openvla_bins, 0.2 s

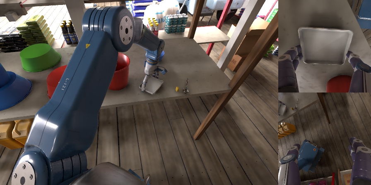R 572 113 252, -13 28 95, 97 22 6, 126, tips 0 -75 146, 12 74 147, -12 74 147. L 61 -57 783, -3 65 76, -56 62 -55, 115, tips 0 66 146, 12 -66 147, -12 -66 147. Camera 1289, -1 -67 -75

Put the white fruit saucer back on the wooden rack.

128 128 128 128 128 128 255 128 128 128 128 128 128 128 128 128 128 130 131 128 128 128 203 128 128 128 128 128 128 128 128 128
